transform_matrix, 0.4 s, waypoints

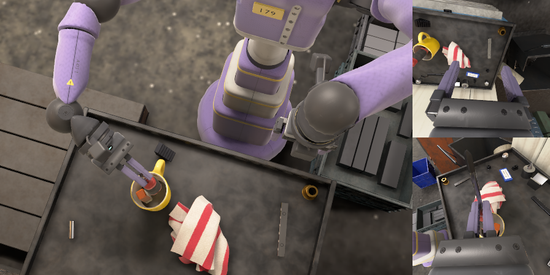R 489 -160 211, 33 87 -36, 94 -35 0, 5. L 369 83 320, 0 0 -100, 0 100 0, 68. Camera 557 -18 976, -22 -7 -97, -29 96 0
right matrix: 0.126 0.936 0.329 0.489 0.339 -0.352 0.872 -0.160 0.932 0.001 -0.362 0.211; gripper: 0.005
left matrix: -1.000 0.000 -0.001 0.369 0.000 1.000 0.002 0.083 0.001 0.002 -1.000 0.320; gripper: 0.068

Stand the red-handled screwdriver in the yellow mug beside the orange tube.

right matrix: 0.127 0.936 0.328 0.488 0.341 -0.352 0.872 -0.159 0.932 0.001 -0.364 0.155; gripper: 0.000
left matrix: -1.000 0.000 -0.001 0.369 0.000 1.000 0.001 0.083 0.001 0.001 -1.000 0.320
